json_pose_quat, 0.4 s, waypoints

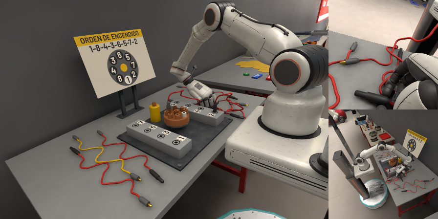R 509 -323 822, -6 -34 -94, -99 17 0, 8, tips 24 45 154, 25 87 156, 9 62 105, -14 58 92, -31 56 82. Base. Camera -5 645 1328, 61 -67 -43, -76 -64 -7
{"arm": {"position": [0.509, -0.323, 0.822], "rotation": [0.136, 0.634, -0.753, 0.113], "gripper": 0.008, "thumb": [0.024, 0.045, 0.154], "index": [0.025, 0.087, 0.156], "middle": [0.009, 0.062, 0.105], "ring": [-0.014, 0.058, 0.092], "little": [-0.031, 0.056, 0.082]}, "base": [0.000, 0.000, 0.000]}

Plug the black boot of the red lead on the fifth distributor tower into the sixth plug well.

{"arm": {"position": [0.508, -0.322, 0.820], "rotation": [0.135, 0.633, -0.753, 0.113], "gripper": 0.010, "thumb": [0.025, 0.045, 0.155], "index": [0.024, 0.091, 0.158], "ring": [-0.014, 0.057, 0.094], "little": [-0.030, 0.055, 0.084]}}
